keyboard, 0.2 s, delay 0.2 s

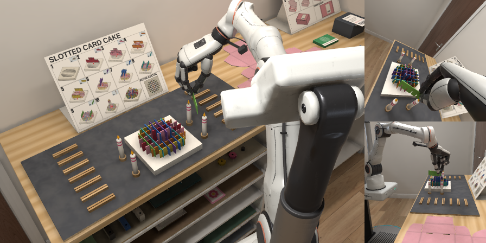R 6 729 1003, -10 99 0, -98 -10 -16, 0, tips 21 57 176, 33 74 178, 9 74 178, -14 60 80, -31 60 72. Base. Camera 914, -3 66 75, 100 4 0

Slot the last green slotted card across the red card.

> a26 f14 s9 q8
